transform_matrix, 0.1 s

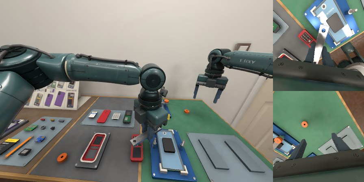R 570 -320 967, -1 -1 -100, -50 -86 1, 78. L 356 -14 932, 0 0 -100, -79 -61 0, 21. Base. Camera 121 7 1208, 90 7 -43, 8 -100 0
right matrix: 0.865 -0.502 -0.008 0.570 -0.502 -0.865 -0.010 -0.320 -0.001 0.013 -1.000 0.967; gripper: 0.078
left matrix: 0.610 -0.792 0.001 0.356 -0.792 -0.610 -0.001 -0.014 0.001 0.000 -1.000 0.932; gripper: 0.021
base: 0.000 0.000 0.000

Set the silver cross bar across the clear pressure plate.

right matrix: 0.865 -0.502 -0.008 0.570 -0.502 -0.865 -0.010 -0.320 -0.002 0.013 -1.000 0.967
left matrix: 0.471 -0.882 0.001 0.359 -0.882 -0.471 -0.001 -0.036 0.001 0.000 -1.000 0.935; gripper: 0.000
